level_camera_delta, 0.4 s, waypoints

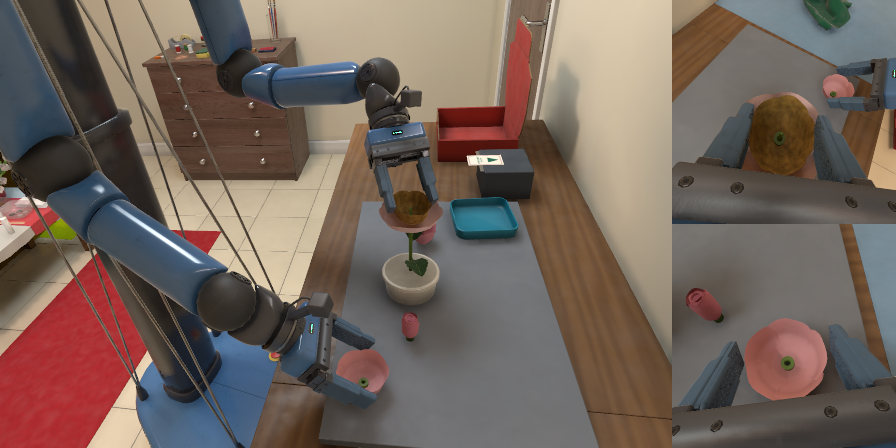R -11 546 408, 76 65 -4, -5 0 -100, 87. L 84 389 606, 15 64 -76, -98 0 -20, 59. Base. Camera 599, -5 57 82, 100 9 0

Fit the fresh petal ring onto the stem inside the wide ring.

R500500500500500500469 L500500500500500500496 B500500500
